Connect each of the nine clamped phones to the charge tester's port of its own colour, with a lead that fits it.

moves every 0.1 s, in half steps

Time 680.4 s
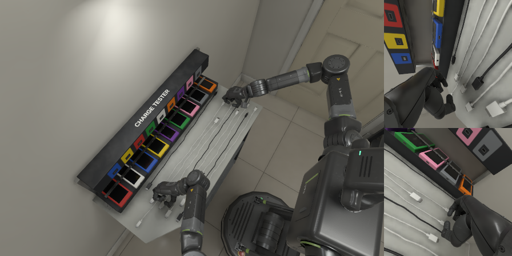C561 R549753423500600500416500554005t517532606i518561608m506543574r490540566l479539560e644680415 L464750296462571441584500446011t517471607i517435608m506457574r490460566l479461560e500687237

Le504574478
L502498499e507574483
Le511574486
Le515574490
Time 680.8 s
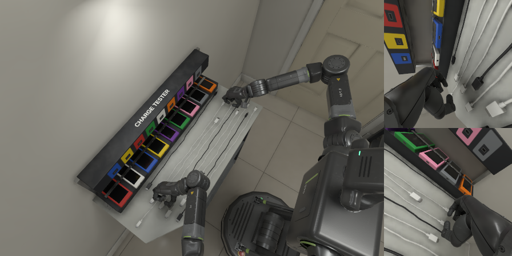C561 R549753423500600500416500554005t517532606i518561608m506543574r490540566l479539560e645680415 L464750296462571440584500446011t517471607i517435608m506457574r490460566l479461560e501701234

Le519572493
Le518564495
L501500497
hold
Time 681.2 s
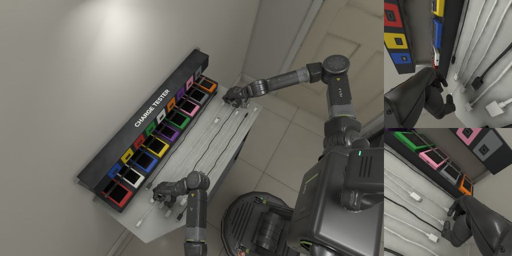C561 R549753423500600500416500554005t517532606i518561608m506543574r490540566l479539560e644680415 L464750296462571440584500446011t517471607i517435608m506457574r490460566l479461560e504712233

hold
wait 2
R502496499
R504494504502502499500
R512492514503504501500
